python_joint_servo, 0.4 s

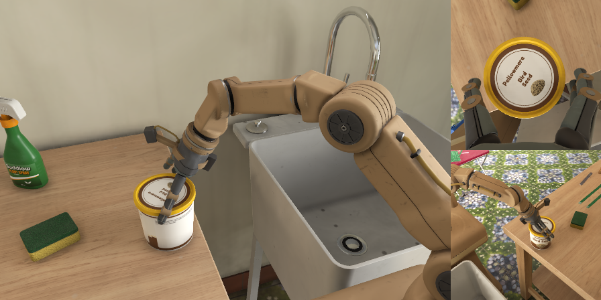R joints -32 41 67 8 57 23, 425 311 990, 18 47 -87, 95 -32 2, 106, tips 0 -73 117, 10 72 117, -10 71 118. Torso joints 435. Camera -138 387 1460, 78 -27 -56, -33 -95 0
arm.servo_j([-0.559, 0.722, 1.174, 0.143, 1.001, 0.405])
arm.gripper.move(0.106)
arm.move_thumb(0.000, -0.073, 0.117)
arm.move_index(0.010, 0.072, 0.117)
arm.move_middle(-0.010, 0.071, 0.118)
torso.move(0.435)

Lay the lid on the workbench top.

arm.servo_j([-0.561, 0.733, 1.166, 0.146, 0.995, 0.406])
arm.move_thumb(0.000, -0.067, 0.121)
arm.move_index(0.010, 0.064, 0.122)
arm.move_middle(-0.010, 0.061, 0.123)
